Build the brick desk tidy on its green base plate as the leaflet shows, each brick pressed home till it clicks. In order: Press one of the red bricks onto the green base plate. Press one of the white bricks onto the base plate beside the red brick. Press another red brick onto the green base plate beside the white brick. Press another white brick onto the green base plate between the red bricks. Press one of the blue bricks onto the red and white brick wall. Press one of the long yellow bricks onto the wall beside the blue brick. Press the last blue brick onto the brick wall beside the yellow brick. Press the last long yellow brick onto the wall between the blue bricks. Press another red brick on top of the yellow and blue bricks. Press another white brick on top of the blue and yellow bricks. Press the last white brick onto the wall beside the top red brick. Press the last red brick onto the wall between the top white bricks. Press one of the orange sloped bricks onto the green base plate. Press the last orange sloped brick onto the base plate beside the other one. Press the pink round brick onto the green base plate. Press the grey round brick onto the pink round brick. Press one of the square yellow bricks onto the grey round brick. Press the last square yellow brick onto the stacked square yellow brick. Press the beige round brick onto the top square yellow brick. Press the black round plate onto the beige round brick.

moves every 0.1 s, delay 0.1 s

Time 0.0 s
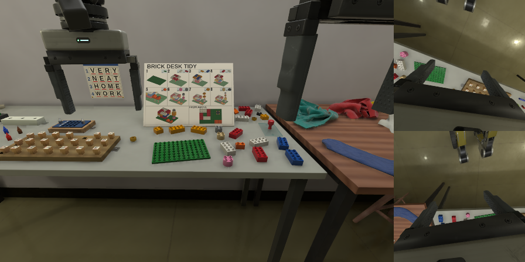C526 R532516293500600500402500482110e592479257 L451527327500600500402500482110e417485266 E490526

hold
R503502503502502500500
R508506507505505501500
R520515517511511503500
R534525530519519506500
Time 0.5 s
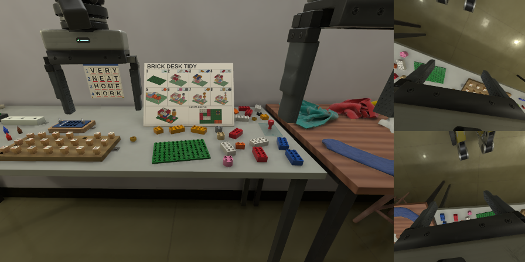C526 R534517295499600505401499488110e593480256 L451527327500600500402500482110e417485266 E490526

R544531538524525510500
R547532540526526512500
R542528536524523513500
R534522529519518512500
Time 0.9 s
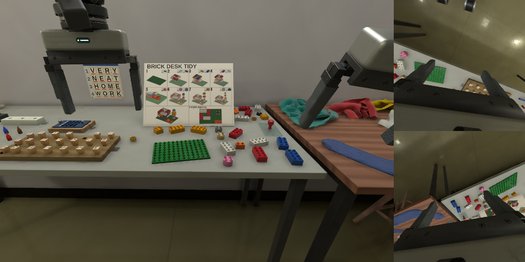C526 R552530311492591540403483520110e611497250 L451527327500600500402500482110e416485266 E490526

R528518524515514511500
R526517522514513510500
R524516522514512510500
R524515521513511511500e492587519
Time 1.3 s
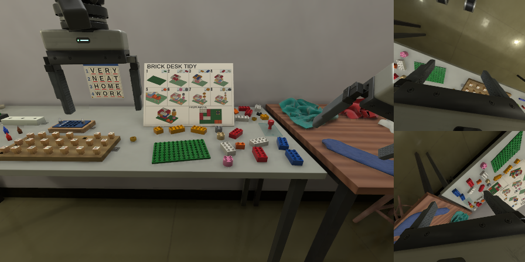C526 R564538321488578561414461532110e622529253 L451527327500600500402500482110e416485266 E490526

R524515520512511511500e487575506
R526517519512511512500e485563491
R533520525515512517500e480566477
R541524531518513521500e470572471
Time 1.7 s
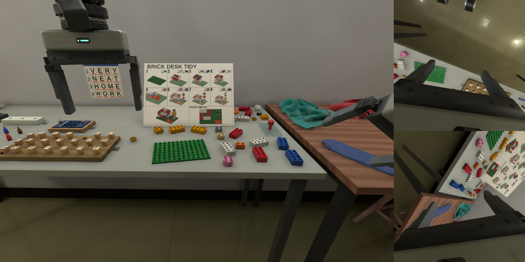C526 R576546332484559579432436534110e615569253 L451527327500600500402500482110e417485266 E490526

R536521525516512518500
R522513515510508511500
R509505506505503505500
R503502502
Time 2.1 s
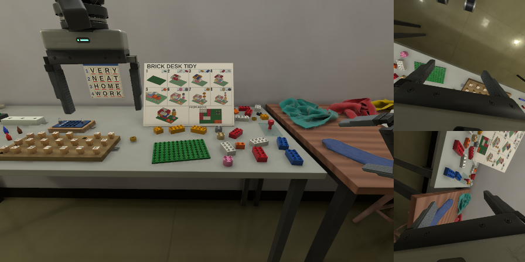C526 R586552340484543589449419530110e606584247 L451527327500600500402500482110e417485266 E490526

hold
hold
hold
R500500500 B500500495
B500500487
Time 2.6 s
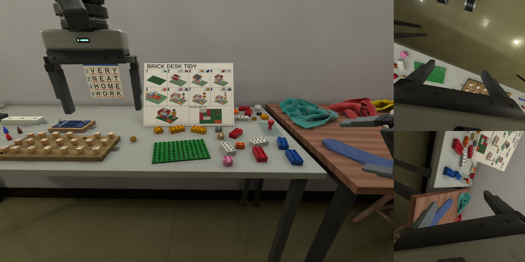C526 R586552340484542589450419529110e605586247 L451527327500600500402500482110e417485265 E490526

B500500476
R501500500 L501500500 B500500466
B500500456
R501500499 B500500447
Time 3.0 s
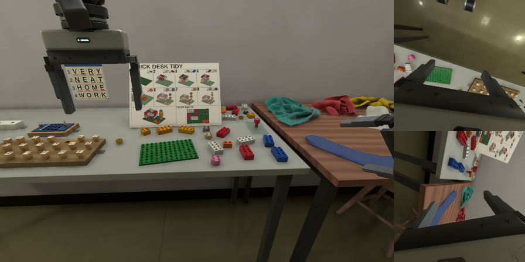C526 R587552340484542589449419529110e605586248 L452527327500600500402500482110e416485264 E490526

B500500439
L501500500 B500500433
R500500500500501500500 B500500428
B500500424
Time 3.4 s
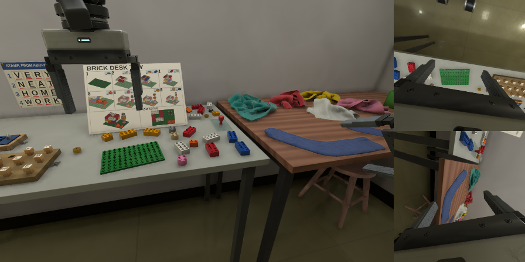C526 R587552339484542589449419529110e604586249 L452527328500600500402500482110e415485263 E490526

R501500500 B500500420
L500500501 B500500419
B500500419
L500500500 B500500421
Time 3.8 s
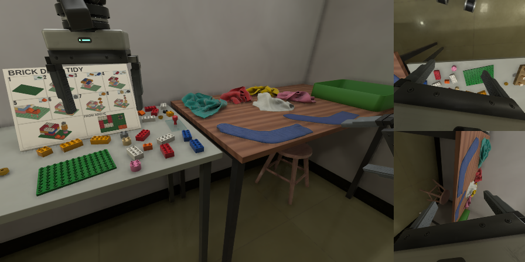C526 R587552339484542589450419529110e604586249 L452527328500600500402500482110e415485263 E490526

B500500423
B500500427
B500500433
R499500500 B500500440
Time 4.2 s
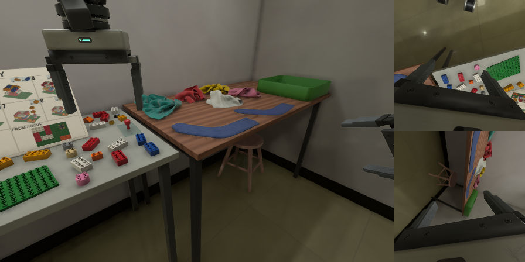C526 R587552339484542589450419529110e604586249 L452527328500600500402500482110e416485264 E490526

B500500447
L499500500 B500500456
B500500465
R499500501 B500500475
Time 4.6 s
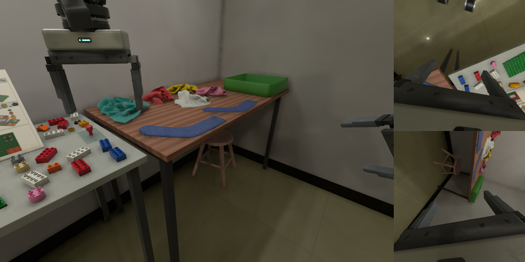C526 R587552339484542589450419529110e605586248 L452527328500600500402500482110e416485265 E490526

B500500486
R499500501500499500500 L499500499 B502500498
B509500511
B520500526
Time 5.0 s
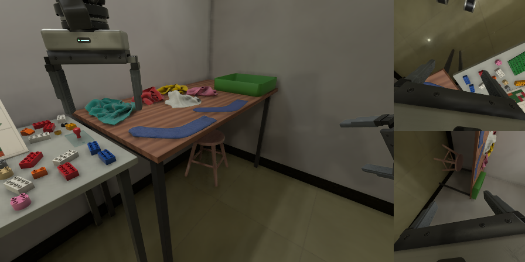C526 R586552340484542589450419529110e605586246 L452527327500600500402500482110e417485266 E490526

R499501502 L499501502 B531501540
R498501502 L498501501 B542502553
B550503562
B555504569
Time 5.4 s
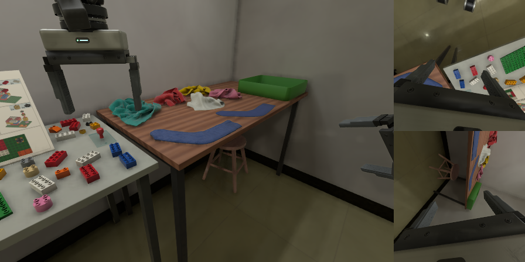C526 R586553340484542589450419529110e606586241 L451527327500600500402500482110e418485265 E490526

B557504573
R499499500 L499500500 B558504574
B555503571
B550503564
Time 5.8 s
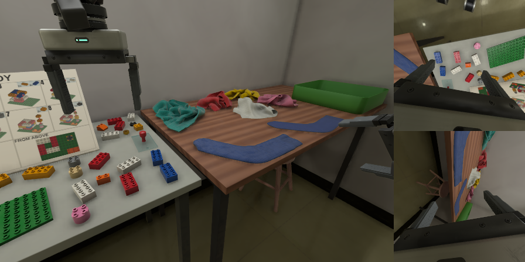C526 R586553340484542589449419529110e607585241 L451527327500600500402500482110e418485264 E490526

B543503555
B534502543
R501500499 B523501529
L502499499 B511500514
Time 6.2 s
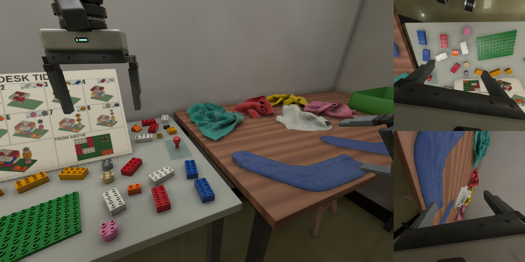C526 R586552340484542589449419529110e606585244 L451527327500600500402500482110e417485265 E490526

R502500498
hold
hold
hold
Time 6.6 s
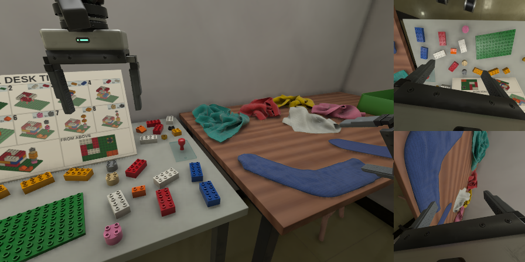C526 R586553340484542589450419529110e605586247 L451527327500600500402500482110e416485266 E490526

R500500500
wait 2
E503501
E518508
E535515
E542519
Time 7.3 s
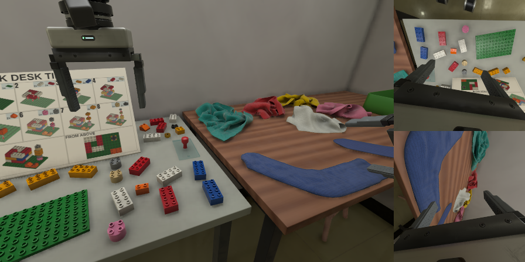C527 R590552337487542590451419531110e606585243 L455526329500600500401500486110e418485268 E492527

E532514
hold
hold
hold
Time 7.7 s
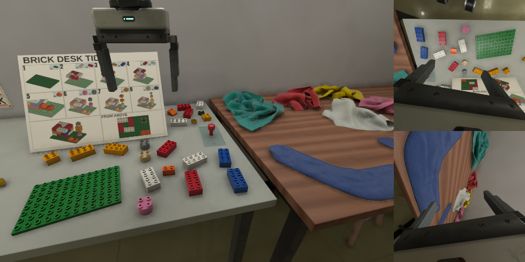C530 R604551324498542591455419537110e607584228 L469525334500600500400500499110e424483278 E500530

hold
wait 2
L503502499500499500460
L508507497500497500460
L518521494500495500460
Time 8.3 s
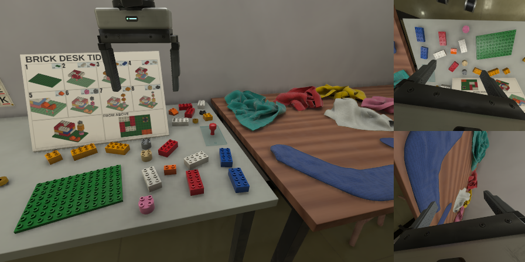C530 R605551323499542591455419537110e607584228 L470526334500600500400500498089e425483279 E500530

L526536492500493500477
L530550491500491500500e510506508
L531558490500490500500e514508510
L531562490500491500500e517511513
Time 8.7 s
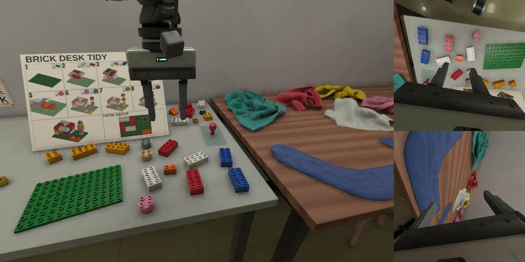C530 R605551323499542591455419537110e607584228 L481543330500600500401500487051e427485281 E500530

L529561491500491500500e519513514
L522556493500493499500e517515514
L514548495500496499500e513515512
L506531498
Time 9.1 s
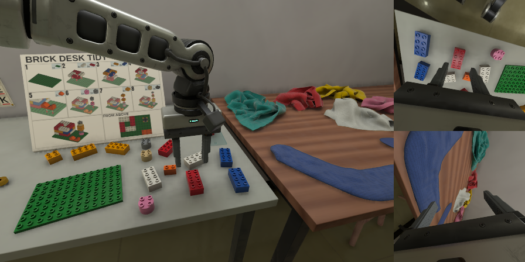C530 R604551323499542591455419537110e607584228 L492568327500600500403500475051e435490287 E500530

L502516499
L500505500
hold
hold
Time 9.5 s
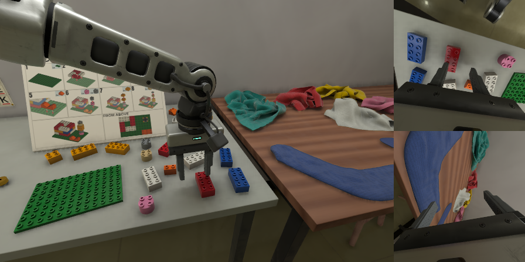C530 R605551323499542591455419537110e607584228 L493574326500600500403500475051e437493289 E500530

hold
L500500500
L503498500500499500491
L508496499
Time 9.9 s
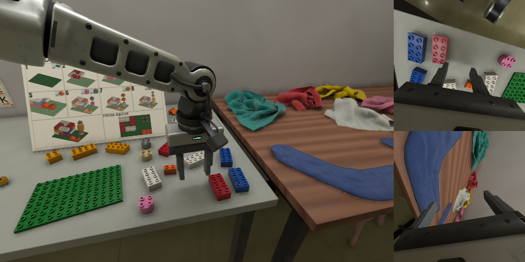C530 R605551323499542591455419537110e607584228 L493574326500600500403500475049e437493289 E500530

L518494496
L530494493
L533498492500499500500
L526503494
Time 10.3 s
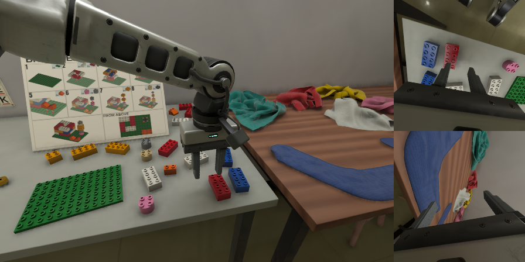C530 R605551323499542591455419537110e607584228 L502572325500600500403500474042e442493289 E500530

L515505497
L506505499
L501505500e503499499
hold
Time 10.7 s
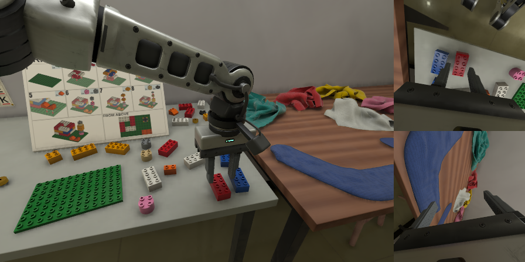C530 R605551323499542591455419537110e607584228 L508574323500600500404500473042e449495290 E500530

L500500500
hold
hold
L499508500500499500500
L499516500
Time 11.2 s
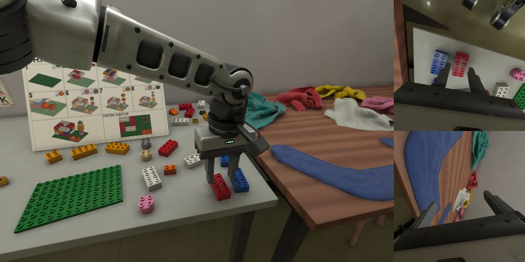C530 R605551323499542591455419537110e607584228 L508574323500600500404500473042e449495289 E500530

L499517500
L500512500
L500506500
hold
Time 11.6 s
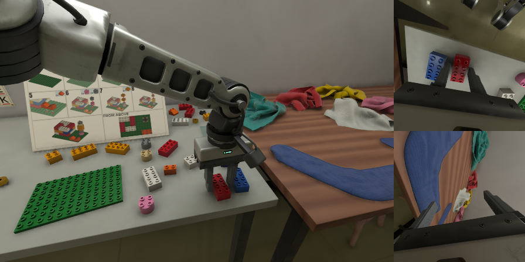C530 R605551323499542591455419537110e607584228 L508581323500600500404500472042e450497291 E500530

hold
L500500500500499500460
hold
L500500500500500500500
hold
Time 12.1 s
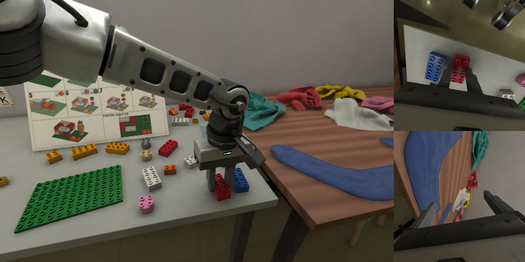C530 R605551323499542591455419537110e607584228 L508581323500600500404500471030e450498291 E500530

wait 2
L500499500
L499494500
L495487500500497500500
L480474498500488500500
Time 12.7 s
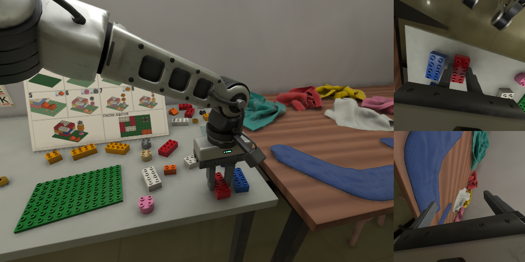C530 R605551323499542591455419537110e607584228 L507579323500600500404500471030e449497291 E500530

L462464496500479500500e468471482
L446468494500470500500e457469477
L437480492499465500500e446481480
L432491492499462500500e435498486
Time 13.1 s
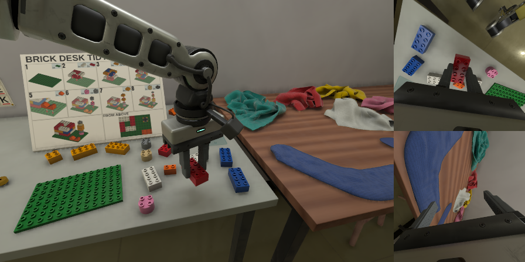C530 R604551323499542591455419537110e607584228 L490566321500600501420501440030e437487284 E500530

L431497492499461501500e430511488
L431500492499461501500e431520485
L431502492499462501500e432528481
L431503493500462501500e436532476
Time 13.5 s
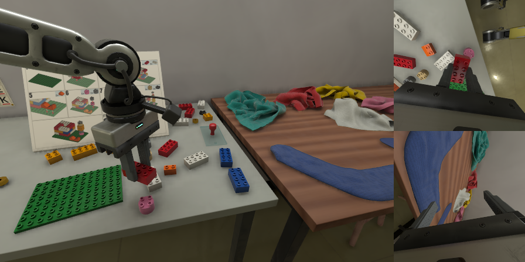C530 R605551323499542591455419537110e607584228 L461565318501600500464500407030e408489277 E500530

L431505493500461501500e443534471
L432511492500462501500e450539469
L436518493499464501500e457542469
L450522495499472501500e470536476
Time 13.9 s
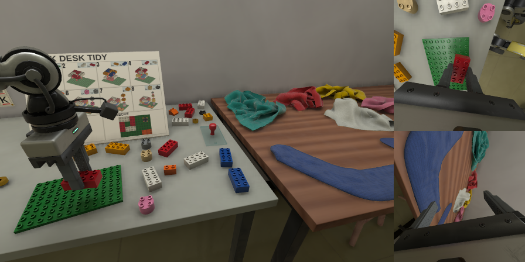C530 R605551323499542591455419537110e607584228 L432568314501600500519500402030e383504265 E500530

L468522497500482501500
L485516498500492501500
L495509499
hold
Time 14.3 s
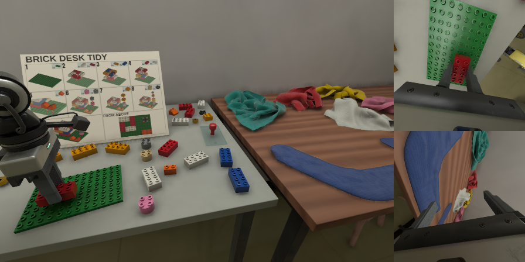C530 R605551323499542591455419537110e607584228 L421576313501600500541500409030e374515257 E500530

hold
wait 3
L497501501500501500500
L496502501500502500500
L497503500
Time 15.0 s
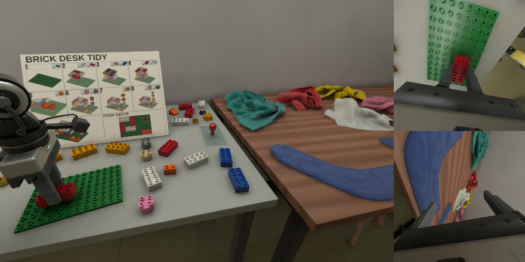C530 R604551323499542591455419537110e607584228 L420576313500600500539500408030e374516257 E500530

L499504500
L500504500
L500505500
L500508500
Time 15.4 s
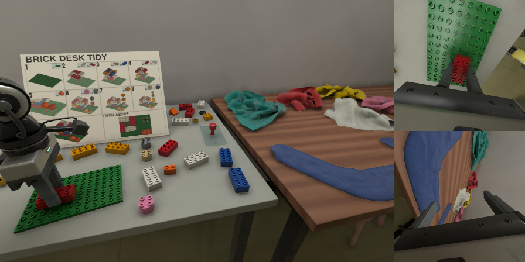C530 R605551323499542591455419537110e607584228 L419578313500600500539500408030e374516257 E500530

L500511500
L500514500
L500517500
L499516499e498509501
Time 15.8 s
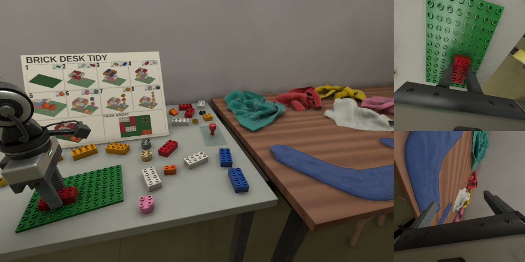C530 R604551323499542591455419537110e607584228 L419579313500600501539500408030e374517258 E500530

L499516499e498510501
L499510499e498506499
L499505499
L499502499
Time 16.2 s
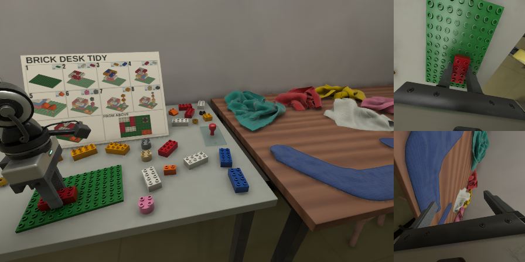C530 R604551323499542591455419537110e607584228 L419579313500600501539500408030e373518258 E500530

L499500499
hold
hold
hold
L500500500500500500520
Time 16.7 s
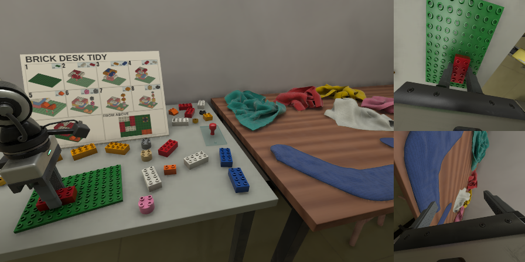C530 R605551323499542591455419537110e607584228 L419579313500600500539500408030e373518257 E500530

hold
hold
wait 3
L501497500
L502492501
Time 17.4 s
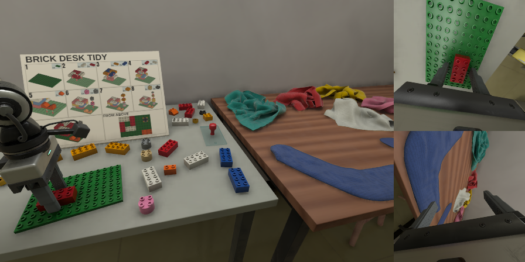C530 R605551323499542591455419537110e607584228 L419579313500600500539500408050e373518257 E500530

L510483505500499500500
L524472512500498500500
L540471519500497500500
L551481523500496500500
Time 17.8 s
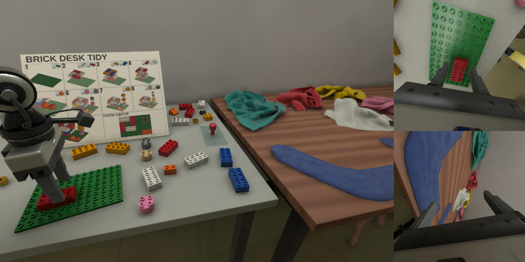C530 R605551323499542591455419537110e607584228 L426570316500600500541500409050e380512265 E500530

L557493526500496500500e542480541
L559498527500496500500e547484540
L559500527500496500500e549490537
L558501526500496499500e551496534
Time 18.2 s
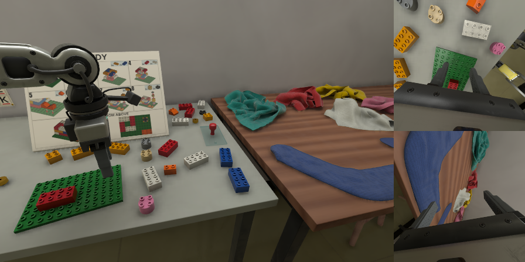C530 R604551323499542591455419537110e607584228 L447567326500600500545500411050e394506278 E500530

L558501527501495499500
L558501527501495500500
L558505527501496500500
L557510527501496500500
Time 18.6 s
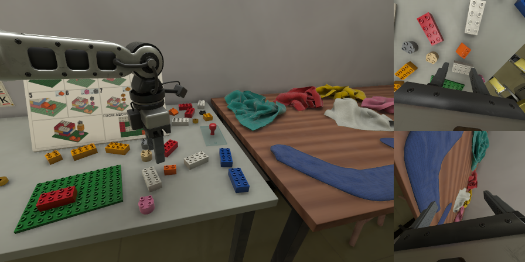C530 R605551323499542591455419537110e607584228 L472567337500600499551500414050e417506292 E500530

L548513523501496500500
L533515516
L517513509501499499500
L505509505
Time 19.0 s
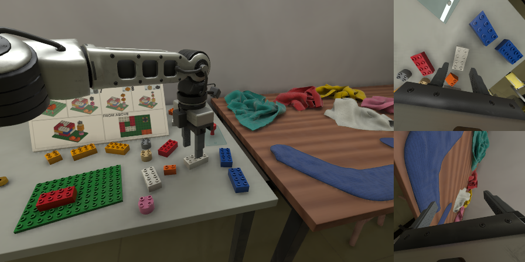C530 R604551323499542591455419537110e607584228 L492572346500600499555500417050e439512298 E500530

L500504502
hold
hold
L499509501
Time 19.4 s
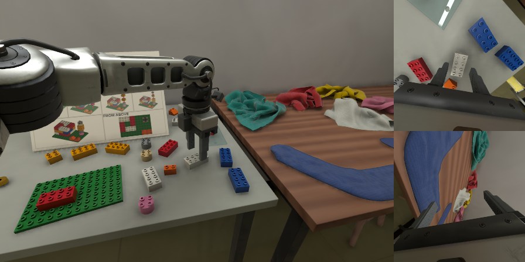C530 R605551323499542591455419537110e607584228 L494574348500600500556500417050e441514299 E500530

L499516502
L499517501
L499512500
hold
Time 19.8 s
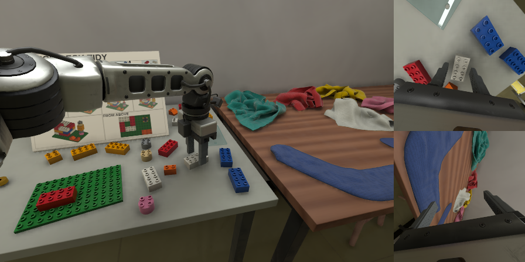C530 R605551323499542591455419537110e607584228 L494579348500600500556500417050e441516299 E500530

L500502501
hold
L500500500
L500500500500500500460
